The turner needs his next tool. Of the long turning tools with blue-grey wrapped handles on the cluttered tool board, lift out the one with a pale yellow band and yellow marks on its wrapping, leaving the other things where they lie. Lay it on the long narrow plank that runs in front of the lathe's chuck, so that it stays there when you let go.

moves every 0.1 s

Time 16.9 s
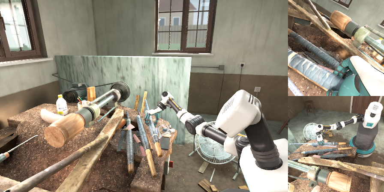C518 R511642517481596478405476479036t516519625i521570625m504569625r488569621l472567609e576615464

R495490485500502500500
R490486477499502500500
R485482471499503500500
R480479464499504501500
R476478459498505501500
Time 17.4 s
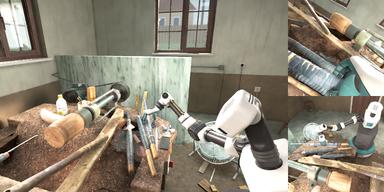C518 R504637505480595478404476483036t515519625i521570625m504569626r488569622l472567609e581627464

R474477456498505500500
R473477456498505500500
R472477455499504501500
R472478454499504501500
R472479454498505500500
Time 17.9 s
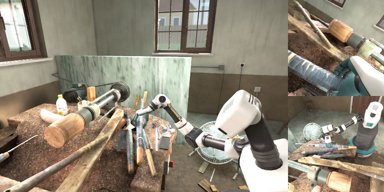C518 R489627483477595478404475492036t515519625i521570625m504569626r488569622l472567609e574634458

R472481454498505500500
R472482454499505500500
R472483454499504500500
R471484454499504500500t499533490l501498500
R471486453499505501500
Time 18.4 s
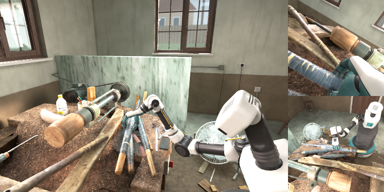C518 R473620460476594478403475501036t515519625i521570625m504569626r488569622l472567609e554638442

R471487452499505501500
R471488453499504500500
R470490453498504500500
R471492453499504500500
R471493452499504500500
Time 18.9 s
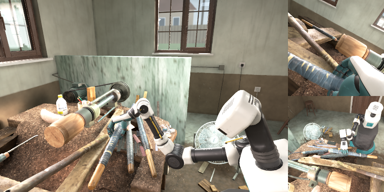C518 R458617438474594478403475508036t514519625i521569625m504569626r488569622l473568609e538637419

R471492452499504500500
R471493453499505500500
R471493453499505501500t501533490r500497500
R471494453499504501500
R471495453499504501500
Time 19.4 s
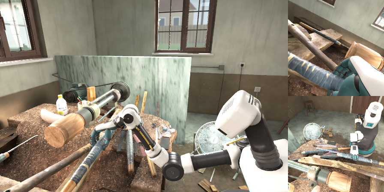C518 R440615412472594478405476517036t514519625i521569625m504569626r488570622l473568609e529631396

R471500453499504500500t502533490r500496499l500498500
R473506456499503500500
R478514463
R484519473500501501500
R490518483
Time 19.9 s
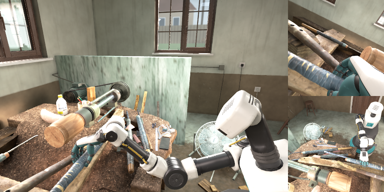C518 R427622392472594479405476521036t515519625i521569625m504569626r488569622l472568609e528627381

R494515489
R498510494
R500508496
R500505498
R500505498
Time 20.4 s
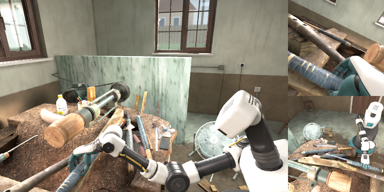C518 R425629388471593479405476522036t515519625i521569625m504569626r488569622l472568609e529630379

hold
hold
hold
R501500499t501517496i499493498m500495498r500498500l500499500
Rt499500500i500499500m500499500r500499500l500500501
Rt500498500i500502500m500502500r500502500l500502500
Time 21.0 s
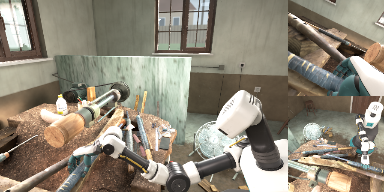C518 R424630388471593479406475522039t514516625i521570625m504570626r487569622l472569610e530630379

Rt500497500i501504500m500504500r500504500l500504500
R501500499t501495500i500509500m500510500r500506500l500512499
Rt501497500i500507500m500508500r500508500
Rt501500500m500504500
Rt500502500l500502500
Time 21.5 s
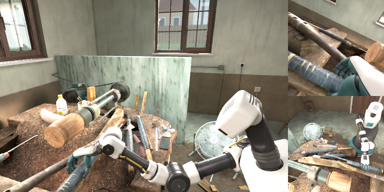C518 R424631388471593479405476522051t515513625i521579625m504579626r487579622l473581609e530631379

R501495499t500502500
R502489499
R502483500t500501500
R502480500
R505475501
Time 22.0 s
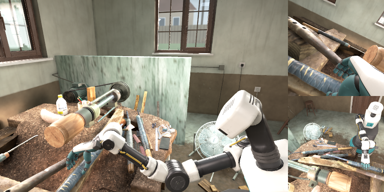C518 R425624388471593479405476522049t515515625i521579625m504579626r487579622l473581609e529628379

R508467503
R516462509
R524462516
R530467520
R532470522
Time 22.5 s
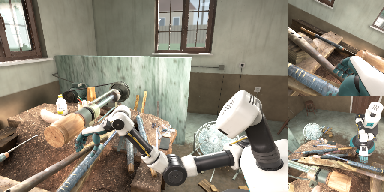C518 R436607396471593479406475522049t515515625i521579625m504579626r487579622l473581609e527623383

R530474520
R526477517
R521482513
R515487509
R509491505
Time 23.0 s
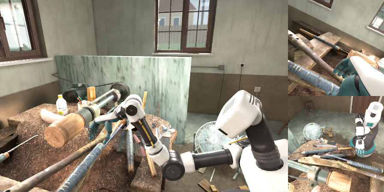C518 R446599403471593479406475522049t515515625i521579625m504579626r487579622l473581609e527623389

hold
R502497499
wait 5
R501497498
hold
R501497498
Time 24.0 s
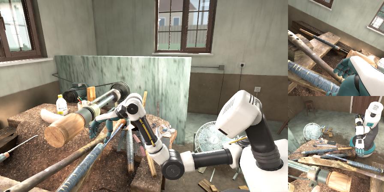C518 R447598404471593479405476522049t515515625i521579625m504579626r487579622l473581609e527622390

hold
hold
R501498499
hold
hold
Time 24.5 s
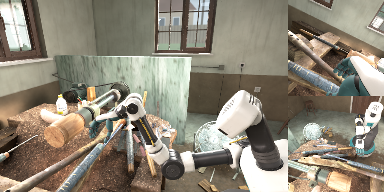C518 R447598403471593479405476522049t515515625i521579625m504579626r487579622l473581609e527622389

hold
hold
hold
hold
hold
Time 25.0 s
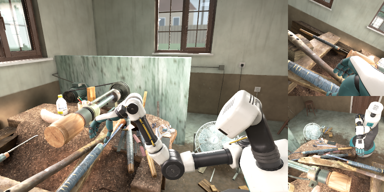C518 R447598403471593479405476522049t515515625i521579625m504579626r487579622l473581609e527622389

done
